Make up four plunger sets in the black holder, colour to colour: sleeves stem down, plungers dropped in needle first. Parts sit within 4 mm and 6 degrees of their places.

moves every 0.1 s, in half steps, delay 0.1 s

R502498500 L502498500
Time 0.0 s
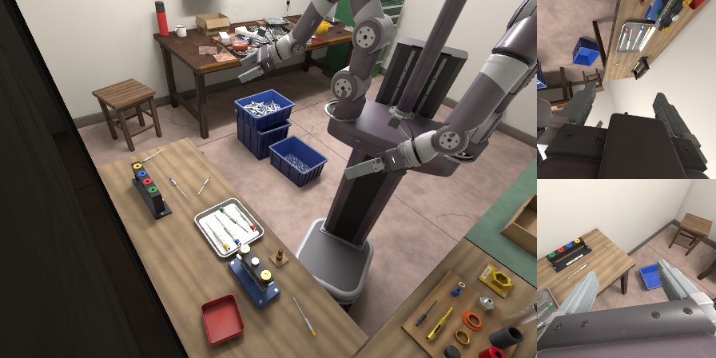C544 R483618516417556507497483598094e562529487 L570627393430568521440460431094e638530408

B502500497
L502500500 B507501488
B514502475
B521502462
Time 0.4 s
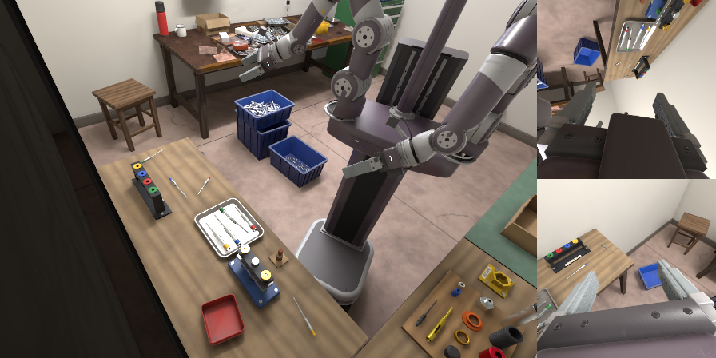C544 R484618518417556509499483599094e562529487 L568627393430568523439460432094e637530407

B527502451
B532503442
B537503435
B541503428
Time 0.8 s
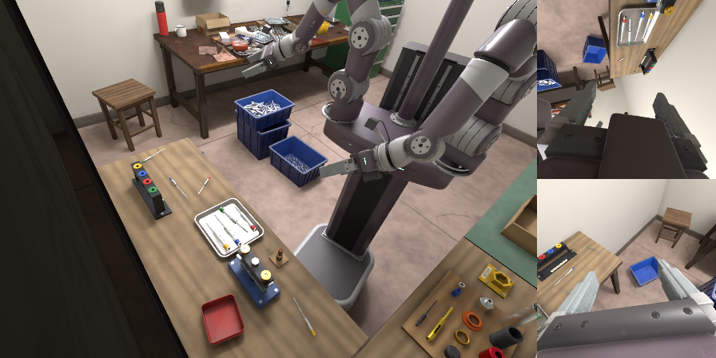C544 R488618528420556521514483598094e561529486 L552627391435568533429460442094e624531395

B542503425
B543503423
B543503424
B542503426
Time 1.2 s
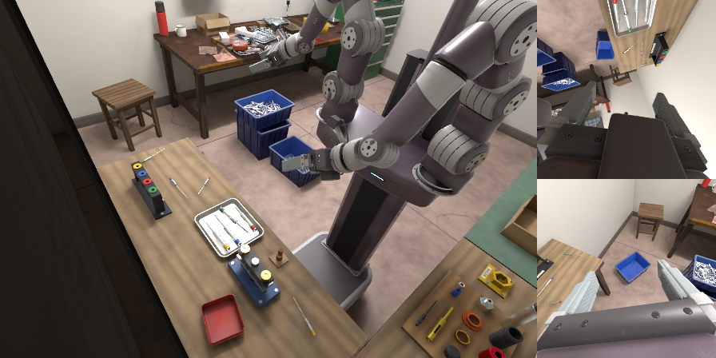C544 R498618540427556539536483592094e559529484 L529627393444568547418460460094e601530382

B538503431
B535502437
B530502446
B524502457
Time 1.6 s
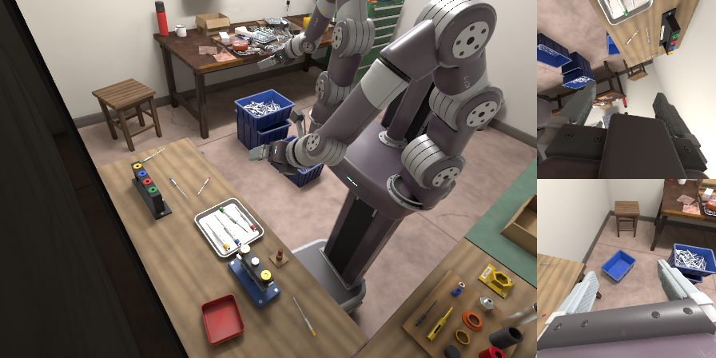C544 R508618550436556553553483583094e557529482 L509628400455568558411460477094e576530374

B517502468
B511501480
hold
hold
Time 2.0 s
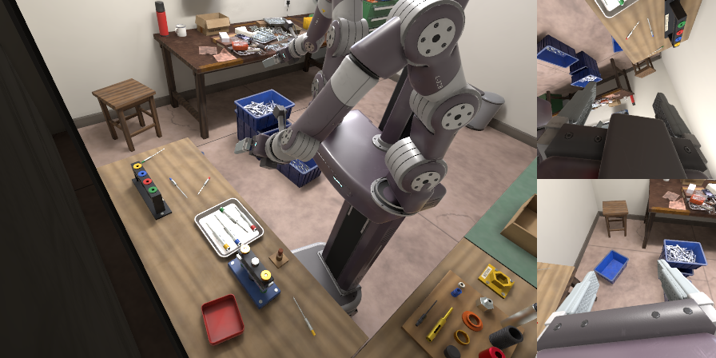C544 R513618554441556558560483578094e556529482 L501628404460568561409460485094e564530372

R501500498500500500462 L505498497500500500462 B500500500
R485506483495498495500 L516502473498498499500
R464516464489494488500e484490496 L528508448497494495500e510496491
R444528448483492482500 L541516424496492493500e520496474
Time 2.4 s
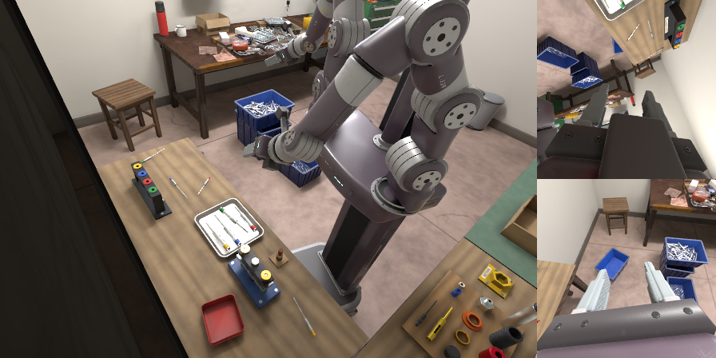C544 R510619552441559556559484579056e555529481 L504628401460569560409461484056e564530371

R433538438478490477500 L550524411494488491500e521498470
R427544432477490473500 L553532406493482487500e518502467
R425544432479492472500e476502502 L551538409495478487500e508502465
R423544431481492472500e444508506 L551544409494476485500e503504479
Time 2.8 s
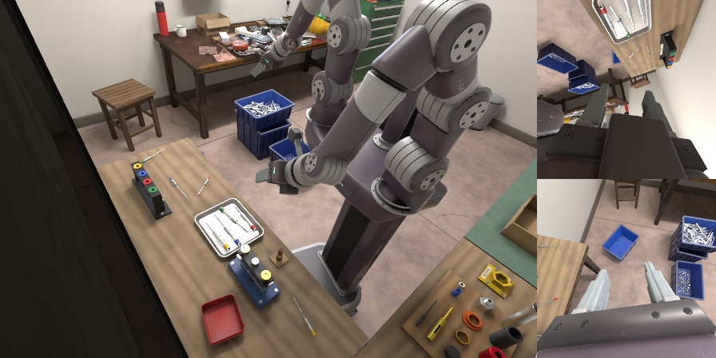C544 R496628539451577542551486585056e548528481 L514633382459574553409467475056e568529365

R423540431484494471500e463502509 L549546409496476484500e501512454
R426540428487496472500 L549550409498478484500
R428536425489498474500 L552554411498482484500
R431534420494498475500 L550556413500484484500
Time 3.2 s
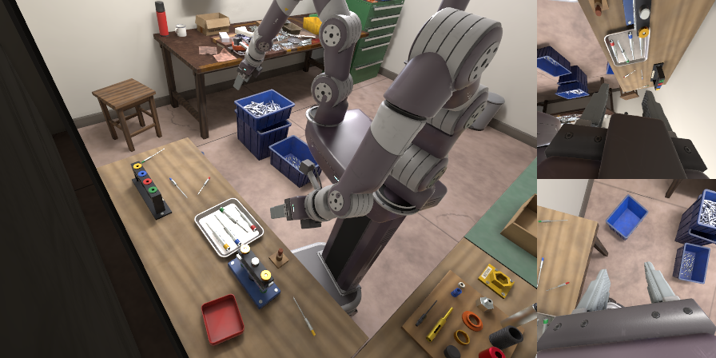C544 R480637524468589531545485588056e535530481 L524643364459579546411476461056e568532354

R434530418497500480500 L549558418502486485500
R439526414500502484500 L550562419503490487500
R445524413503504487500 L550566421503494487500
R450522409504504491500 L549568424503500487500
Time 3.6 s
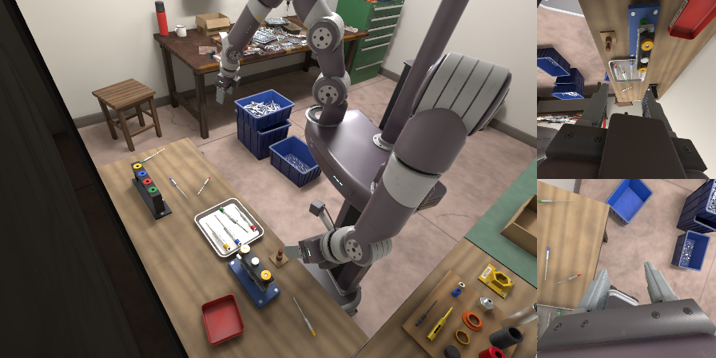C544 R466643507482593531543479588056e519534477 L535656347462581545413486453056e567541338

R456522408504506493500 L546570429503504489500
R462522404507506496500 L545576433506504490500
R465524402508506500500 L542580438506504490500
R473524400507506504500 L536586446504500493500
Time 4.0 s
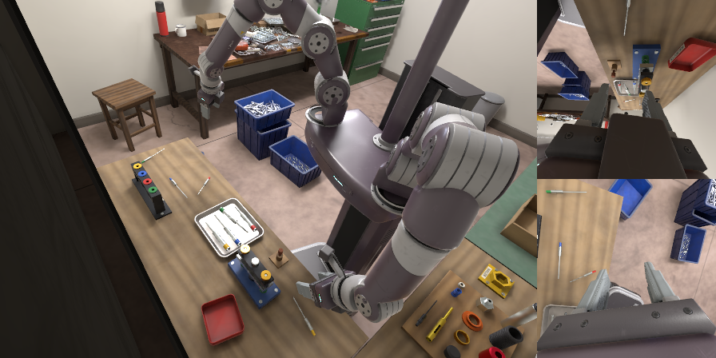C544 R456648486489592537545472584056e508541465 L544672332469581550411495454056e568555320

R479524400506508507500 L529588458502498493500
R487524400504508507500 L520578472503498495500
R493528399502508510500 L511560485501498498500
R499530399503508512500 L505534495
